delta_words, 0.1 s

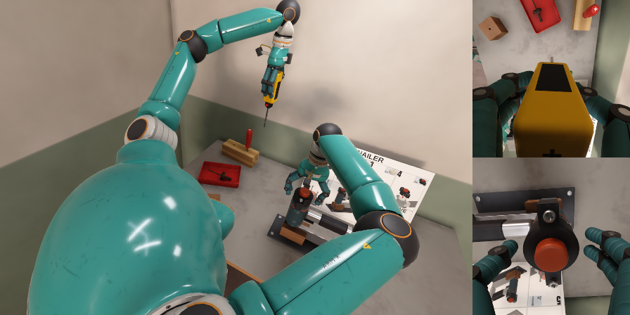R 271 537 519, -1 100 1, -88 -1 48, 79, tips 0 -49 145, 12 47 147, -12 47 147. L 152 290 778, -1 100 0, 56 0 83, 36, tips 0 27 145, 12 -26 147, -12 -26 147. Base. Camera 754, 5 61 79, 100 -8 0

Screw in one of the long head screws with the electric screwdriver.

R up 20 open 5t500497500i500503500m500503500 L up 1 near 2 close 15t500475490i500518495m500519494
